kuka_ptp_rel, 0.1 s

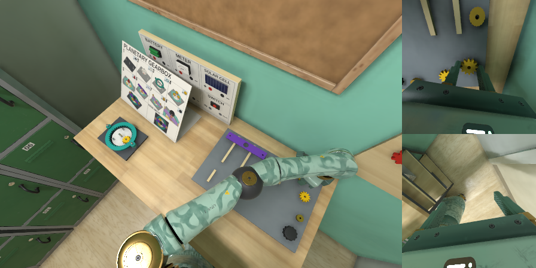R joints 107 66 -72 95 -144 145 153, 505 -404 187, 0 0 -100, 0 -100 0, 110. L joints 100 11 -87 33 120 -108 -23, 695 191 36, -1 1 -100, 98 19 -1, 39. Torso joints 214. Camera 275 229 776, 18 41 -89, 88 -46 -4

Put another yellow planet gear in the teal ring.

R: PTP_REL {A1 0.03, A2 -0.03, A3 -0.01, A4 0.04, A5 -0.02, A6 0.05, A7 0.04}
L: PTP_REL {A1 1.15, A2 1.15, A3 0.49, A4 2.02, A5 1.17, A6 -2.08, A7 1.92}
L: GRIP(24.7)
